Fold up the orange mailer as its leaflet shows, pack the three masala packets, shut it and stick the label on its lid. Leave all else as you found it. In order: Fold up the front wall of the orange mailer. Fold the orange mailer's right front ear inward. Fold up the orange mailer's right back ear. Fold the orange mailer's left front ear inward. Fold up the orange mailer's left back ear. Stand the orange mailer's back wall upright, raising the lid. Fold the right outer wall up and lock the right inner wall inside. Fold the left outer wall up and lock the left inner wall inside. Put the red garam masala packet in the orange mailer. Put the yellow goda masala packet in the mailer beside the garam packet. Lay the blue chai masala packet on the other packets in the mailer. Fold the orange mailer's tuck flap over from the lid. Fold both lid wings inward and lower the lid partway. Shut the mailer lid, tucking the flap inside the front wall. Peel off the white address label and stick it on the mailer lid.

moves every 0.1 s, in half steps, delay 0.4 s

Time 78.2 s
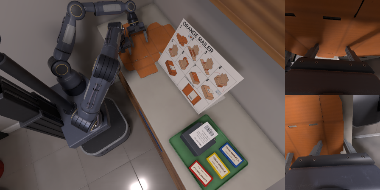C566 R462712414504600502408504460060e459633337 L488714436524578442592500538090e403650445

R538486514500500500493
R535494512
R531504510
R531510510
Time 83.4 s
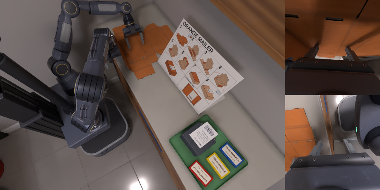C566 R451699385500600500408500461070e452621309 L482714434524577441593500538089e397645445

R530534497
R555510495
R559500499
R552500507
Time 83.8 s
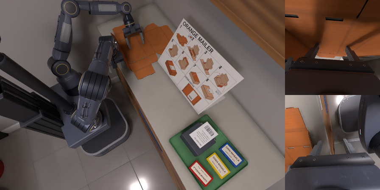C566 R452711385500600500408500461070e454622313 L482714434524577441593500538089e397645445

R543500515
R537498521
R530498531
R525500539
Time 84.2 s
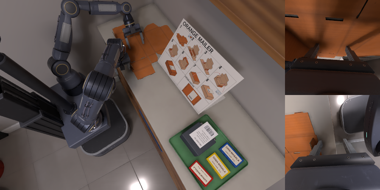C566 R463713385500600500408500461070e458624313 L482714434524577441593500538089e397645445

R512500545
R503500549500498500486
R492500547
R484500544500500500460
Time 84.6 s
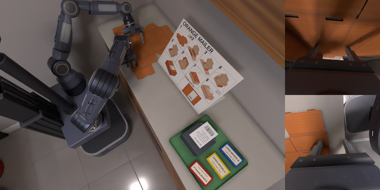C566 R470713391500600500408500461070e461627318 L482714434524577441593500538089e397645445

R475498548
R474496550500500500460
R483498534500500500463
R494502513
